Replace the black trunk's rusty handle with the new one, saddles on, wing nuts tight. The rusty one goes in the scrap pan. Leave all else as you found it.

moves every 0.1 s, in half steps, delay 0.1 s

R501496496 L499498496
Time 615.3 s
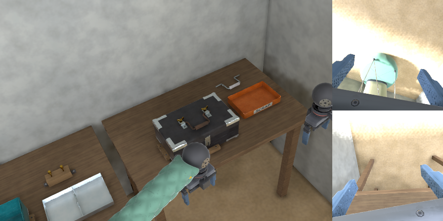C545 R612786480500600500420500441110e729710434 L494782421500600500580500559110e411739328

B501500500
B505499501
B509498501
B513497502
B518496502
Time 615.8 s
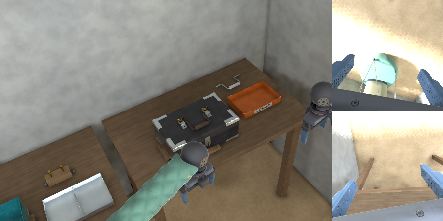C545 R610785483500600500420500440110e726709438 L492782424500600500580500560110e409739330

B522495503
B525494503
L501496496 B529494504
B531493504
B534493505
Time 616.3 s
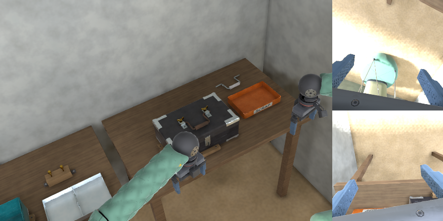C545 R602786497500600500420500439110e719709453 L484782436500600500579500561110e403739341

B536492505
B536492505
B536492505
B537492505
B537492505
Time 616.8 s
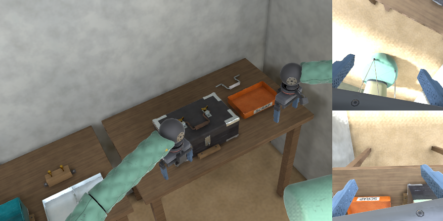C545 R589786516500600500422500438110e707710474 L473782453500600500578501562110e393739357

B535492504
B533493504
B531493504
B530493504
B526494504
